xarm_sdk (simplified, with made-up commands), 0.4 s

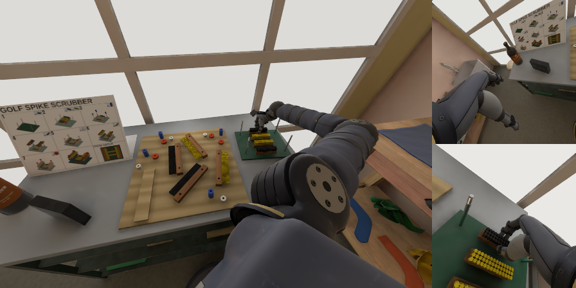R 319 -766 56, 0 0 -100, 67 -74 0, 17, tips 15 31 124, 24 63 125, 6 63 125, -10 43 56, -22 42 51. L 401 303 462, 0 0 -100, -100 0 0, 96, tips 15 12 123, 21 -106 124, 4 -106 125, -13 -107 122, -28 -104 102. Base. Head -52 44. Camera 100 -65 605, 44 -57 -70, -79 -61 0
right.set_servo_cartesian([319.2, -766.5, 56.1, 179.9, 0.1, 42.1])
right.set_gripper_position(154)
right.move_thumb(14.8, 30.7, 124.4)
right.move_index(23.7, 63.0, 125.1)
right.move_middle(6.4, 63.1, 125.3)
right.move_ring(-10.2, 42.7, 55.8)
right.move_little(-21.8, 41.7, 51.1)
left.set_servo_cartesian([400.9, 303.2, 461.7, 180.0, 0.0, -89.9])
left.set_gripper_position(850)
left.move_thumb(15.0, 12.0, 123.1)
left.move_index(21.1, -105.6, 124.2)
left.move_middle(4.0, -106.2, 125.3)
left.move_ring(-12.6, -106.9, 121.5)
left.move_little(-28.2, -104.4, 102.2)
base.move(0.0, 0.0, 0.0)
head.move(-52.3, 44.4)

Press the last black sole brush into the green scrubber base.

right.set_servo_cartesian([318.9, -766.6, 49.4, 179.9, 0.1, 42.1])
right.set_gripper_position(24)
right.move_thumb(17.0, 47.2, 118.8)
right.move_index(22.5, 54.8, 122.5)
right.move_middle(6.0, 54.9, 122.2)
right.move_ring(-10.5, 42.2, 56.2)
right.move_little(-21.1, 40.8, 51.9)
left.set_servo_cartesian([400.6, 303.4, 461.8, 180.0, 0.0, -89.9])
base.move(0.1, 0.0, 0.0)
